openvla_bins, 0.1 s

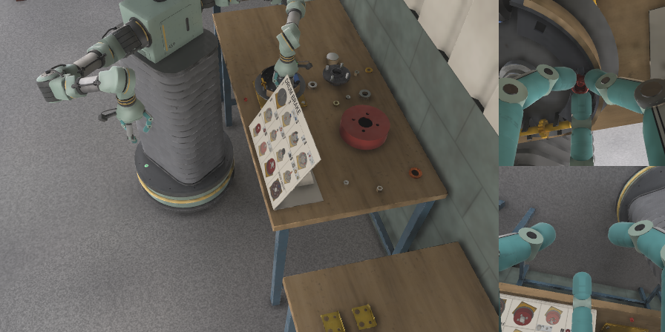R -386 -116 1656, 0 61 79, 4 -79 61, 50, tips 0 -33 147, 29 16 147, -28 17 147. L 148 -329 2020, 0 61 80, 46 70 -54, 10, tips 0 11 146, 12 -7 146, -11 -7 146. Base. Camera 1518, 0 -61 -80

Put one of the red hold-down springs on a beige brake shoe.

128 128 128 128 128 128 90 128 128 128 128 128 128 128 128 128 128 125 124 128 128 128 23 128 129 128 129 127 128 127 127 128 128 128 128
